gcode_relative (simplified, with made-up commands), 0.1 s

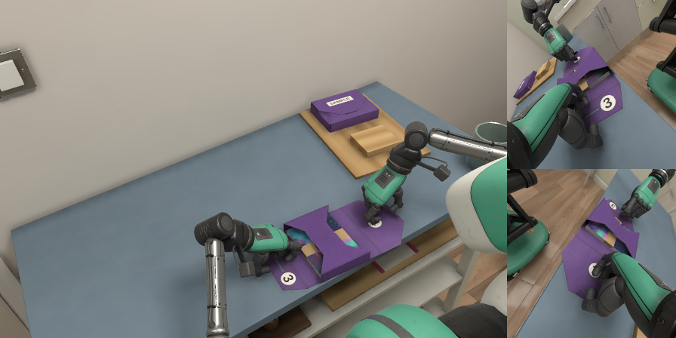R 487 -135 2, -1 -18 -98, -1 98 -18, 14, tips 17 28 105, 17 70 108, 6 44 74, -10 40 66, -22 39 59. L 485 164 -3, 0 -10 -100, 0 100 -10, 23, tips 16 -21 105, 17 -74 107, 6 -44 75, -10 -40 66, -22 -39 60. Base. Camera -66 415 822, 70 -28 -66, -43 -90 -8

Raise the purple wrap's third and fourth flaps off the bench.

T1 G91 G1 X-0.1 Y-4.2 Z4.4 A3.6 B-0.1 C0.0 S15.2
T1 M100 (thumb) 0.0 -1.3 0.4
T2 G91 G1 X0.0 Y0.0 Z0.0 A0.0 B0.0 C0.0 S22.0
M100 (base) 0.1 -0.1 0.0
